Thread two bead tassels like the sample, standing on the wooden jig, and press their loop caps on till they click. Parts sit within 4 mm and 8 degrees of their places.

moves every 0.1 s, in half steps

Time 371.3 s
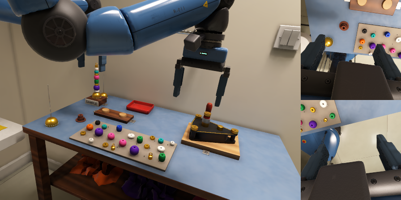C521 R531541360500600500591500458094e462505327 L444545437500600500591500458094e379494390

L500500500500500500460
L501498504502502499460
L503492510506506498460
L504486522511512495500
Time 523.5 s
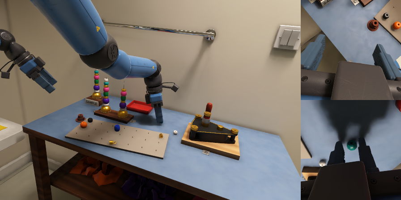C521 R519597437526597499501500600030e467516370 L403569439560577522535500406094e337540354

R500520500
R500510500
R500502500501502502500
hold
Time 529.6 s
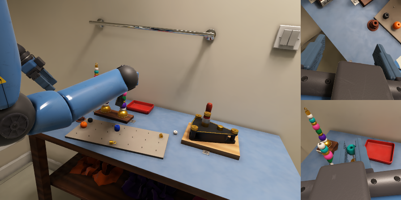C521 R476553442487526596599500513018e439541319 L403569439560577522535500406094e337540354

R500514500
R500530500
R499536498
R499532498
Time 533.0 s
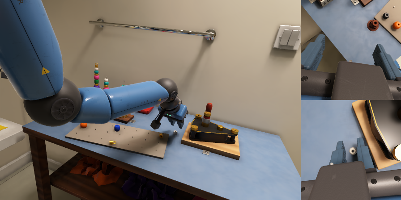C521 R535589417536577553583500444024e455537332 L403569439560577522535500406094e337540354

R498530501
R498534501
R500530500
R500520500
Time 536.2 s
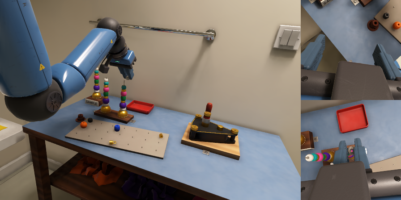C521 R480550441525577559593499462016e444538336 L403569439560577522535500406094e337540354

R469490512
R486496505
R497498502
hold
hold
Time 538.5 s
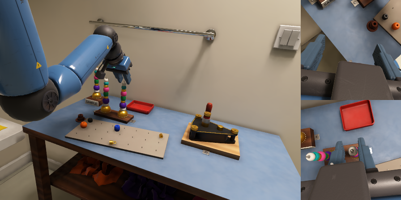C521 R477555443524576560593499464028e443537335 L403566439560577523535500406094e337539354

R499456498e500458500 L499456498e500458500
R499448498e501458504 L499448498e501460502
R500452500e501460504 L500452500e501460502
R500458500e501460502 L500458500e500460500
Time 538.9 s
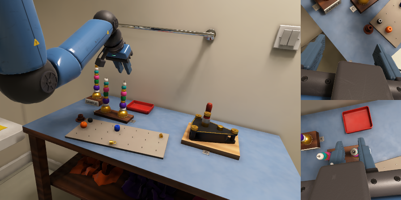C521 R477544443524577560593499464028e443528335 L403556439560577522535500406094e337530354

R500462500e500460500 L500462500e500460500
R500462500e500460500 L500462500e500460500
R499462498e500460500 L500462500e500460500
R499464498e499460498 L500464500e499460498
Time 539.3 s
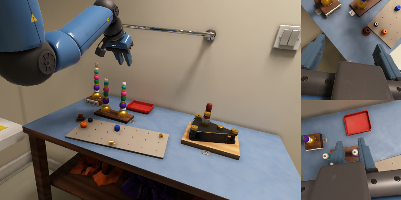C521 R477536442524577560593499464028e443519335 L403547439560577522535500406094e337521354

R500474500e499462496 L500474500e498462497
hold
hold
hold
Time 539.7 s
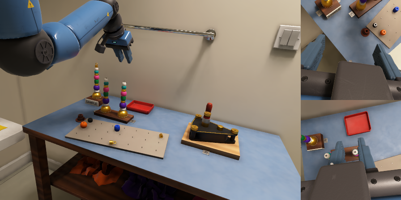C521 R477534442524577560593499464028e443515334 L403545439560577522535500406094e336516354

hold
hold
R507508492497498502496
R517522483491496504500
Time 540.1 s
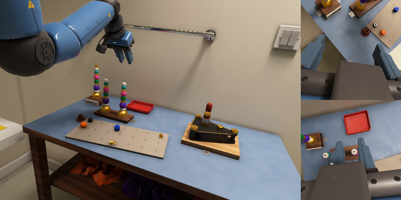C521 R478535441522578558594500465028e443515334 L403545439560577522535500406094e336516354

R532544472483490507500
R546562461477484509500
R553574454473482507500
R555578450470482507500
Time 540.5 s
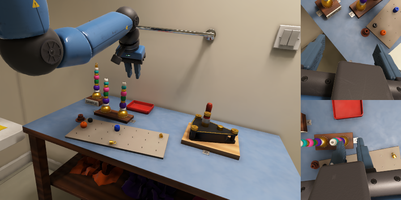C521 R488550433511588545597500476024e447514335 L403545439560577522535500406094e336516354

R557578449470482507500
R557578449469482505500
R557578449468482504500
R557578449468482504500
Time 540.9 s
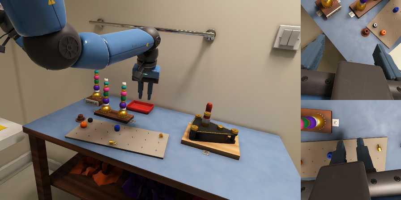C521 R501568421502597524600500490024e454512340 L403545439560577522535500406094e336516354

R557578449470482502500
R557576449468480501500
R555574450470482500500
R549566455473484497500
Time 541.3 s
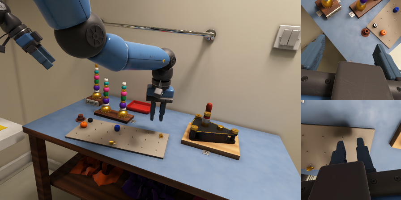C521 R514585410499600502600501504024e464506348 L403545439560577522535500406094e336516354

R534548465480488497500
R519528479486492498500
R510512490
R503502498
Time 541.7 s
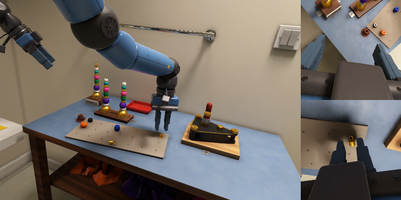C521 R518590406500600493600500510024e470502354 L403545439560577522535500406094e336516354

R499500498
hold
R500502500
R500512500
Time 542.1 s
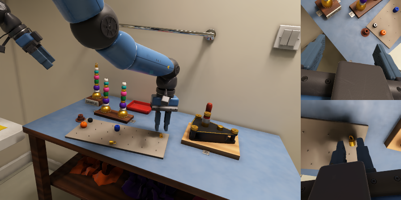C521 R518591406501600493600500510024e469502354 L403545439560577522535500406094e336516354

R500522500
R498528501
R498526501
R500518500
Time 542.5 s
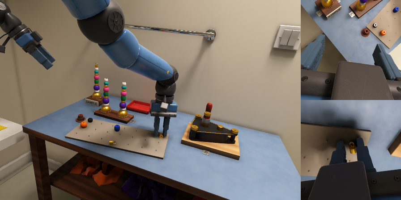C521 R517597406500600493600500509024e472499357 L403545439560577522535500406094e336516354

hold
R500502500
R499500498500500500476
hold
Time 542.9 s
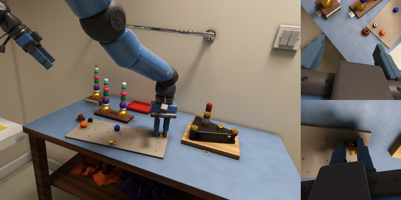C521 R517597406501600493600500509024e473498358 L403545439560577522535500406094e336516354

hold
hold
hold
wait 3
R500492500
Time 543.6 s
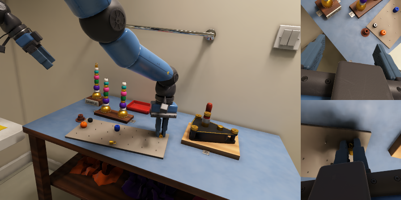C521 R517597406501600493600500509013e473499358 L403545439560577522535500406094e336516354

R498482501
R495476504504500499500
R490470507510498500500
R483464515520496503500
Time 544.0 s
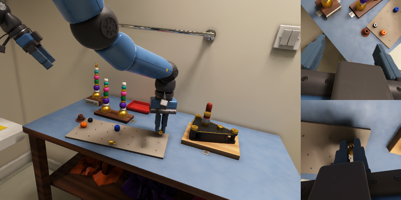C521 R516592407501600497599500510013e468503353 L403545439560577522535500406094e337516354

R475458523528494504500
R467456526532492504500
R465458530534492505500
R465462530535492507500
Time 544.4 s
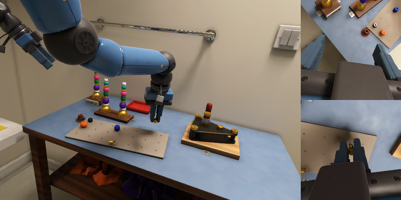C521 R510583413497598519599500515013e460510342 L403545439560577522535500406094e337516354

R467462529537492507500
R467462529537490507500
R467462529536490509500
R467462529536492509500
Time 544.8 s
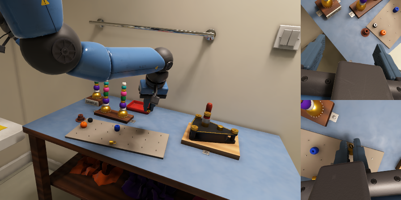C521 R502574420490589545597500522013e455513335 L403545439560577522535500406094e337516354

R466464528536492509500
R466462528534492510500
R466462528534492510500
R467462526535492511500
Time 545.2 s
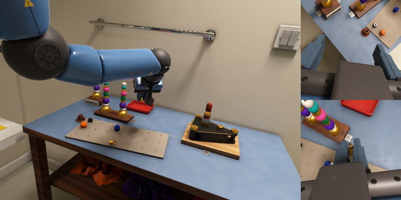C521 R495566426481573566596500528013e451515330 L403545439560577522535500406094e337516354

R467464526535492511500
R467464526535492511500
R467464526534492512500
R467464526534490512500
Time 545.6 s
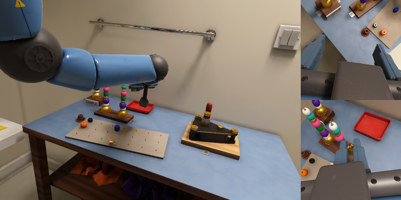C521 R488558432471551581594500534013e449515328 L403545439560577522535500406094e337516354

R467464526534490512500
R469462525533492515500
R469464525533492515500
R469466522532492514500
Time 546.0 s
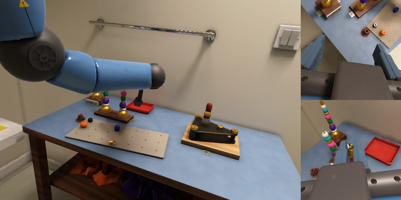C521 R480550438461525589592500540013e450515329 L403545439560577522535500406094e336516354

R471470521528492512500
R480476517521494509500
R490486510512498506500
R495494504505498504500
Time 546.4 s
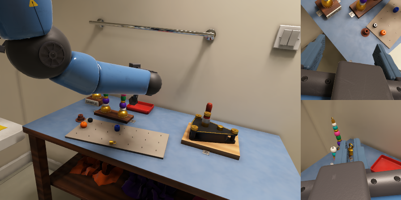C521 R476545441456508590590500544013e452514332 L403545439560577522535500406094e336516354

hold
hold
R499516498
R499530498
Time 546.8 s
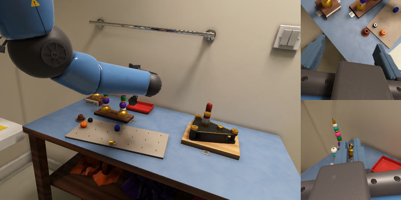C521 R476546441456507589590500545013e452514333 L403545439560577522535500406094e336516354

R500528500
R500518500
R500514500
R500512500
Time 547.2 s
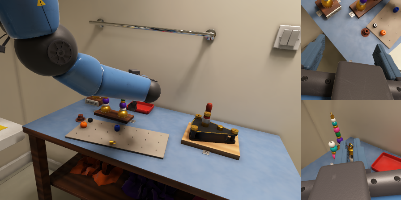C521 R476551441456507589590500545013e454513334 L403545439560577522535500406094e336516354

R499508498
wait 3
R500500500500500500513
hold
R500498500
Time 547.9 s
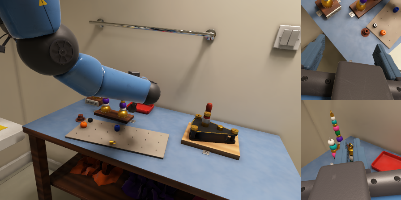C521 R476553441456507589590500545013e454513335 L403545439560577522535500406094e337516354

hold
hold
hold
hold
hold
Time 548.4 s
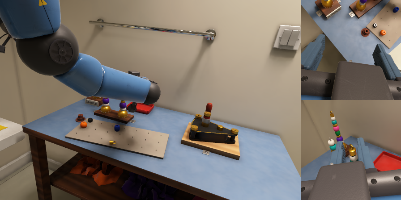C521 R476552441456507589590500545026e454513335 L403545439560577522535500406094e336516354

R498498501496498498500
R500496503492496496500
R498494504484492492500
R496492508478488486500
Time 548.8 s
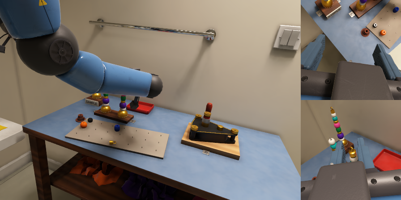C521 R475551442452517586587500549026e454513335 L403545439560577522535500406094e336516354

R497492510474486484500
R497490510473486483500
R496490508473486483500
R496490508473484480500
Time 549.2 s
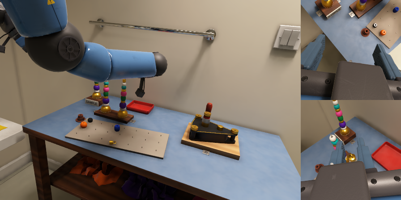C521 R474549444447541575582500558026e456512338 L403545439560577522535500406094e336516354

R496492508473484480500
R497490510473486480500
R494492509475486479500
R494492509476484478500
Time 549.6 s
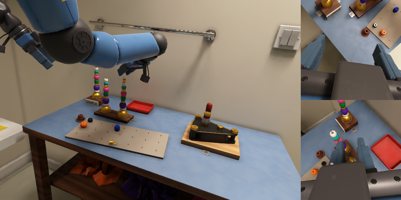C521 R473548446448563558574500567026e458509345 L403545439560577522535500406094e336516354

R494492509476484478500
R494492509476486478500
R494492509478486476500
R494492509478484476500
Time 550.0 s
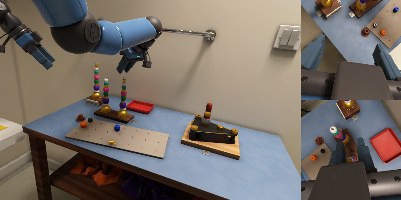C521 R472546448455580540566500575026e460505354 L403545439560577522535500406094e336516354

R493492508478484474500
R493494508478486474500
R493494508481486474500
R493492508481484474500
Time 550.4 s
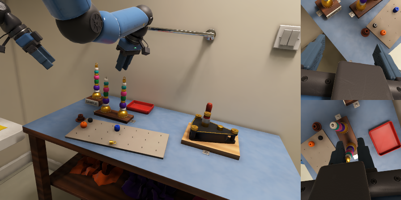C521 R471545450469593522557500582026e458501363 L403545439560577522535500406094e336516354

R495494506482484471500
R495494504482486471500
R498498497483486473500
R502498489486486473500
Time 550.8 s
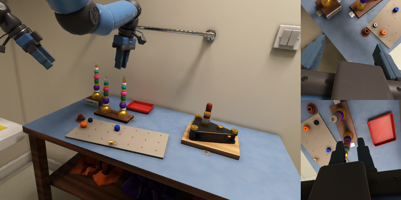C521 R470544450488599506547500588026e455497370 L403545439560577522535500406094e336516354

R510504470488488477500
R518508460491490481488
R519510461495494489500
R515508469498498494500
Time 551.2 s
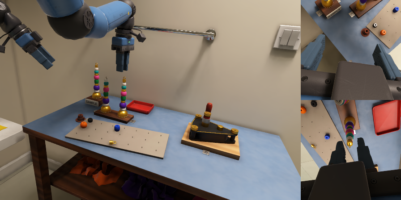C521 R474546442500600500542500591019e452500367 L403545439560577522535500406094e337516354

R507504482
hold
hold
hold
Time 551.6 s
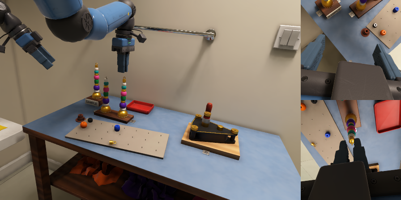C521 R474546441500600500542500591014e452501365 L403545439560577522535500406094e336516354

R500500500
hold
hold
R500512500500498500500
R500524500500494500500
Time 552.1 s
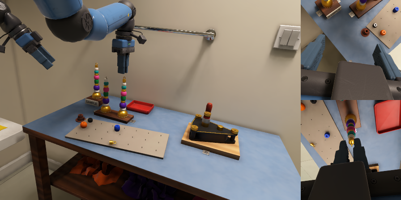C521 R474548441500600500541500591014e452501365 L403545439560577522535500406094e337516354

R500530497498492501500
R502528499500494500500
R500518500
R500506500500498500500
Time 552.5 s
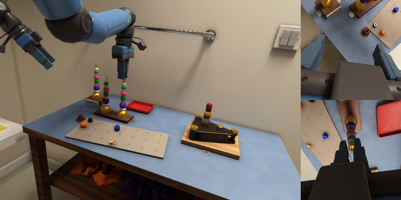C521 R474553441500600500537500593014e452501364 L403545439560577522535500406094e336516354

hold
R500500500
R499500498500500500486
hold
hold
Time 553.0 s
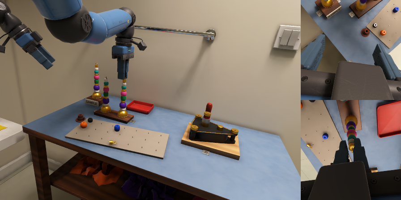C521 R474553441500600500537500593014e452501364 L403545439560577522535500406094e336516354

hold
hold
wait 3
R500504500
R500508500
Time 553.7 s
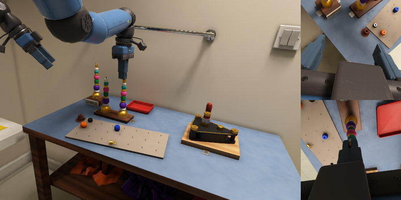C521 R474553441500600500537500593003e452501365 L403545439560577522535500406094e337516354

R500514500
R500518500
R499524498
R500526497
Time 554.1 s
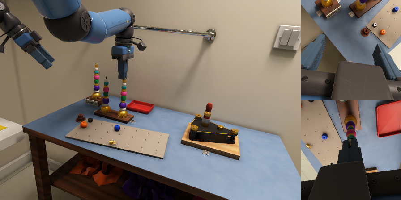C521 R474553441501600500537499593003e452501365 L403545438560577523535500406094e336516354

R500526497500500503500
hold
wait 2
R500516497
R500508497
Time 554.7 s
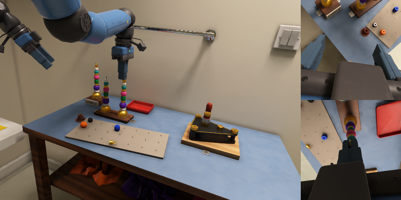C521 R474554441501600501537499593003e452501364 L403545438560577523535500406094e336516354

R500500497
R499494498
R499490498
R500490500
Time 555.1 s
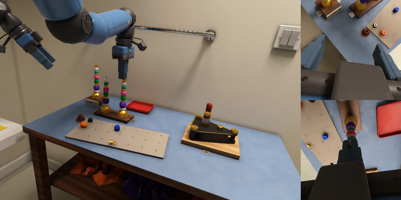C521 R474553441500600500537500593003e452502364 L403545439560577522535500406094e337517354

R500494500
hold
R500498500
hold
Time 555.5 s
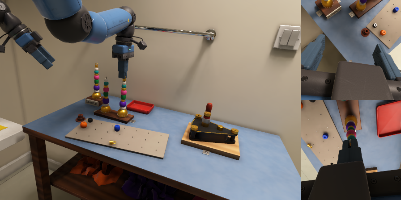C521 R474552441500600500537500593003e452501364 L403545439560577522535500406094e336516354

hold
R499504498
R499508498500500500517
hold
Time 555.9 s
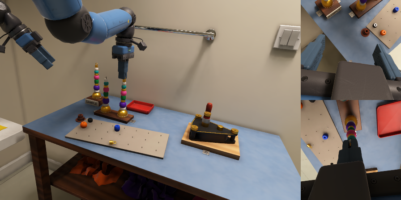C521 R474553441500600500537500593003e452501364 L403545439560577522535500406094e337516354

hold
hold
hold
hold
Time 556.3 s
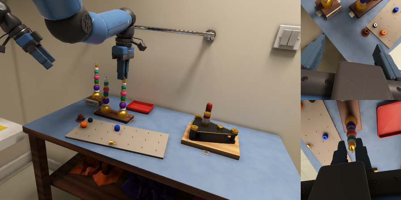C521 R474553441500600500537500593020e452501364 L403545439560577522535500406094e337516354

hold
hold
R502488499500502500500
R506478495499506498500
R515478489499514496500
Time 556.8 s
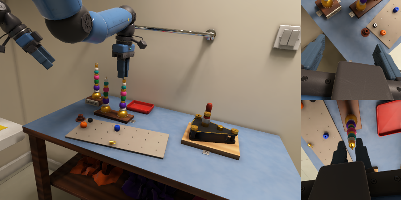C521 R475551440500600500539500592020e452501364 L403545439560577522535500406094e337516354

R520486483498522494500
R525496477495530494500
R530506473494534492500
R530512473493534490500
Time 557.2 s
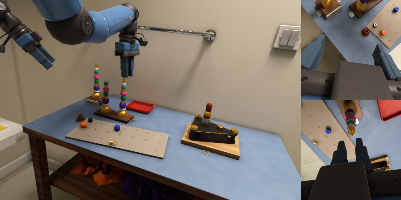C521 R480550436505600497557500582020e453502363 L403545439560577522535500406094e337516354

R530516473494534492500
R528518474492534493500
R526520474492534493504
R521518475492534493500
